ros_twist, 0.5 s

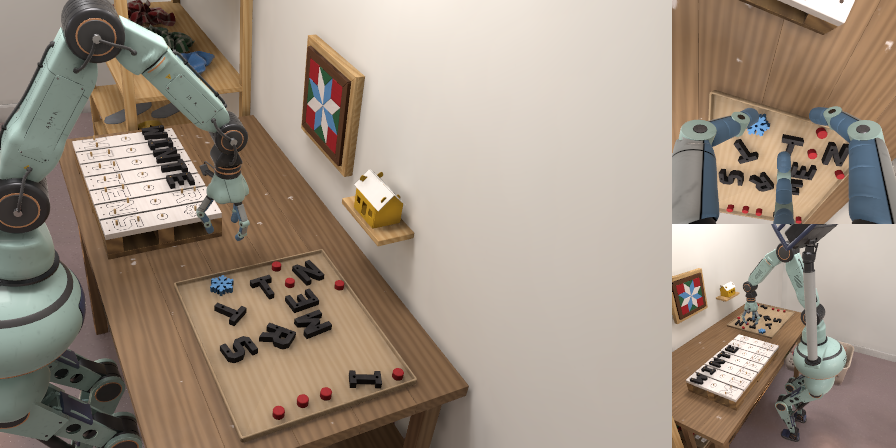R 398 -34 125, 0 -1 -100, 98 -22 0, 66, tips 0 -41 146, 36 20 147, -36 20 147. Base. Camera -41 -1250 1077, 42 70 -58, 88 -46 9

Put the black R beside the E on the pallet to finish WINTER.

twist: {linear: {x: 0.026, y: -0.275, z: -0.056}, angular: {x: 0.02, y: -0.01, z: 0.31}}
gripper: {position: 0.066}
thumb: {thumb_x: 0.000, thumb_y: 0.000, thumb_z: 0.000}
index: {index_x: 0.000, index_y: 0.000, index_z: 0.000}
middle: {middle_x: 0.000, middle_y: 0.000, middle_z: 0.000}
cmd_vel: {linear: {x: 0.000, y: 0.000}, angular: {z: 0.000}}
